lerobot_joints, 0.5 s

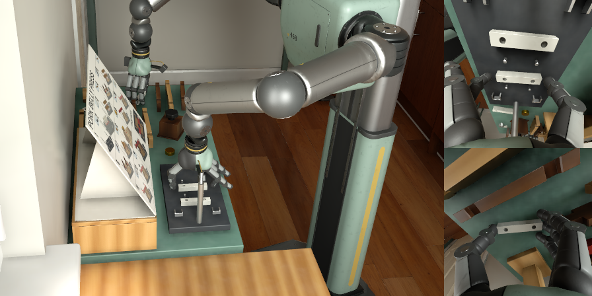R joints 95 79 -124 93 -60 0 52, 420 -538 20, 2 2 -100, 62 78 3, 76, tips 0 -45 145, 23 40 147, 0 49 147, -23 40 146. L joints 91 22 -116 101 -54 2 -27, 460 31 40, -7 -20 -98, 96 -27 -2, 93, tips 0 56 145, 23 -98 133, 0 -54 147, -23 -98 133. Torso joints 763. Base. Camera 1033 1304 1078, -38 -74 -55, -91 42 6
{"right_j1.pos": 95.0, "right_j2.pos": 79.0, "right_j3.pos": -123.6, "right_j4.pos": 93.2, "right_j5.pos": -59.6, "right_j6.pos": 0.1, "right_j7.pos": 52.4, "right_grip.pos": 60, "right_thumb_x.pos": 0.0, "right_thumb_y.pos": -44.5, "right_thumb_z.pos": 145.0, "right_index_x.pos": 23.0, "right_index_y.pos": 40.0, "right_index_z.pos": 146.6, "right_middle_x.pos": 0.0, "right_middle_y.pos": 49.0, "right_middle_z.pos": 146.5, "right_ring_x.pos": -23.0, "right_ring_y.pos": 39.9, "right_ring_z.pos": 146.4, "left_j1.pos": 90.8, "left_j2.pos": 21.7, "left_j3.pos": -116.2, "left_j4.pos": 101.2, "left_j5.pos": -53.9, "left_j6.pos": 2.2, "left_j7.pos": -27.3, "left_grip.pos": 73, "left_thumb_x.pos": 0.0, "left_thumb_y.pos": 56.1, "left_thumb_z.pos": 144.8, "left_index_x.pos": 23.0, "left_index_y.pos": -98.0, "left_index_z.pos": 133.2, "left_middle_x.pos": 0.0, "left_middle_y.pos": -54.2, "left_middle_z.pos": 146.8, "left_ring_x.pos": -23.0, "left_ring_y.pos": -98.5, "left_ring_z.pos": 132.9, "t1.pos": 762.7, "forward.pos": 0.0, "left.pos": 0.0, "turn_left.pos": 0.0}

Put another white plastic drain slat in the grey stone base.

{"right_j1.pos": 100.0, "right_j2.pos": 81.7, "right_j3.pos": -118.7, "right_j4.pos": 104.1, "right_j5.pos": -69.6, "right_j6.pos": -3.0, "right_j7.pos": 55.6, "right_grip.pos": 49, "right_thumb_x.pos": 0.0, "right_thumb_y.pos": -45.1, "right_thumb_z.pos": 145.1, "right_index_x.pos": 23.0, "right_index_y.pos": 42.7, "right_index_z.pos": 146.6, "right_middle_x.pos": 0.0, "right_middle_y.pos": 42.0, "right_middle_z.pos": 146.5, "right_ring_x.pos": -23.0, "right_ring_y.pos": 42.8, "right_ring_z.pos": 146.3, "left_j1.pos": 98.0, "left_j2.pos": 26.3, "left_j3.pos": -112.7, "left_j4.pos": 109.9, "left_j5.pos": -60.1, "left_j6.pos": 4.9, "left_j7.pos": -23.0, "left_grip.pos": 74, "left_thumb_x.pos": 0.0, "left_thumb_y.pos": 56.5, "left_thumb_z.pos": 144.8, "left_index_x.pos": 23.0, "left_index_y.pos": -102.5, "left_index_z.pos": 128.7, "left_middle_x.pos": 0.0, "left_middle_y.pos": -53.9, "left_middle_z.pos": 146.7, "left_ring_x.pos": -23.0, "left_ring_y.pos": -102.3, "left_ring_z.pos": 130.1, "t1.pos": 762.7, "forward.pos": -0.1, "left.pos": 0.0, "turn_left.pos": 0.0}
